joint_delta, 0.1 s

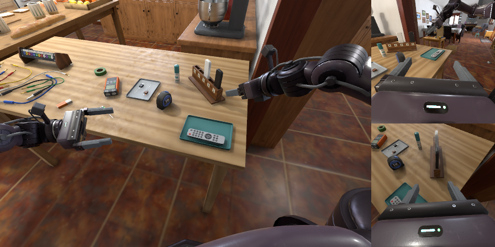R joints 72 98 -63 127 -48 -11 -72, 519 -359 970, 76 11 -64, 16 -99 2, 74. L joints 61 53 -66 85 -40 60 -140, 525 89 940, -10 -99 -7, -99 11 -9, 110. Torso joints 609. Camera 129 -27 1318, 63 -22 -74, -33 -95 0

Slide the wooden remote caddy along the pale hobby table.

R467416482413546449472496 L500500500500500501500500
